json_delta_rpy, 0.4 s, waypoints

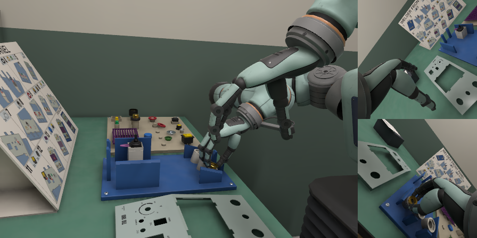R 497 -66 37, 27 3 -96, 94 20 27, 18, tips 12 24 104, 20 55 105, 5 54 105. L 515 138 182, -1 0 -100, -100 -1 1, 81, tips 13 10 103, 18 -89 104, 3 -90 105. Base. Camera 661 447 294, -15 -94 -29, -99 13 7

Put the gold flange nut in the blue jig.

{"right": {"position": {"x": 0.0, "y": 0.0, "z": 0.1}, "grip": 0.27, "thumb": {"thumb_x": 0.1, "thumb_y": -1.4, "thumb_z": 0.0}, "index": {"index_x": 0.0, "index_y": 3.1, "index_z": 0.2}, "middle": {"middle_x": 0.0, "middle_y": 3.0, "middle_z": 0.2}}, "left": {"position": {"x": 0.1, "y": 0.0, "z": -0.1}}}
